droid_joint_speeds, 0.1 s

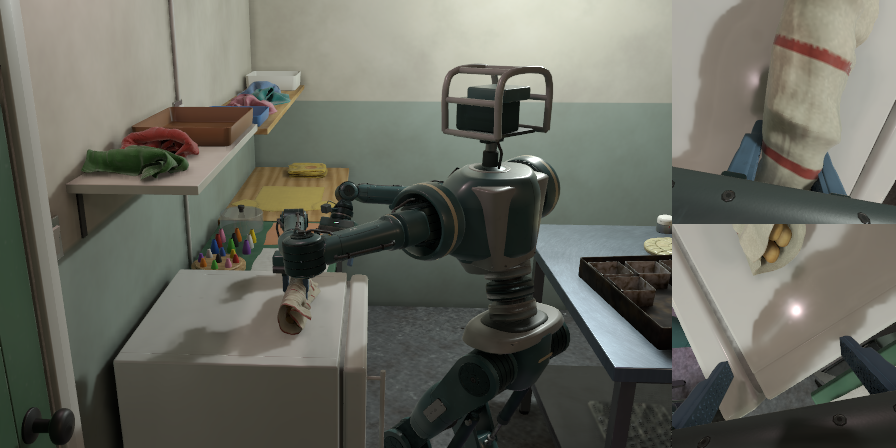R joints 72 3 -72 66 92 -78 -57, 474 124 52, -21 49 -85, 91 41 1, 109. L joints 72 83 -78 122 85 -86 -9, 350 361 46, 0 0 -100, -74 -68 1, 36. Torso joints 366. Base. Camera -876 1348 773, 70 -64 -32, -68 -74 0

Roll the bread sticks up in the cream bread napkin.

[0.00, 0.00, 0.00, 0.00, 0.00, 0.00, 0.00, 0.01, 0.06, 0.01, 0.06, 0.02, 0.07, -0.10, 0.00, 0.68, 0.000, 0.000, 0.000, 0.00]
